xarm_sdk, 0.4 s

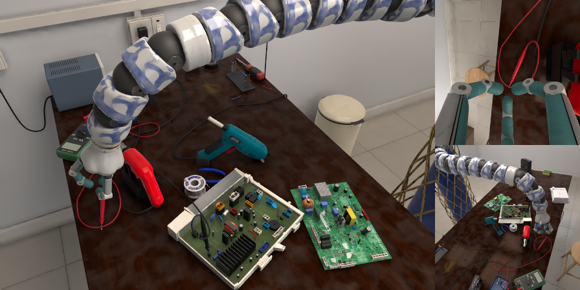R 1022 -300 855, 31 -13 -94, -86 37 -34, 17, tips 0 -17 133, 14 8 132, -14 8 132. Camera 994 320 1492, -31 -67 -67, -91 42 0
arm.set_servo_cartesian([1021.8, -300.1, 855.3, -160.2, 0.1, -113.4])
arm.set_gripper_position(100)
arm.move_thumb(0.0, -16.5, 132.8)
arm.move_index(14.5, 7.8, 132.1)
arm.move_middle(-14.0, 7.9, 132.3)

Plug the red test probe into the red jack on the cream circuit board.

arm.set_servo_cartesian([1022.1, -300.0, 811.8, -160.2, 0.0, -113.5])
arm.set_gripper_position(101)
arm.move_thumb(0.0, -16.4, 132.8)
arm.move_index(14.4, 8.3, 131.7)
arm.move_middle(-13.7, 8.4, 132.8)
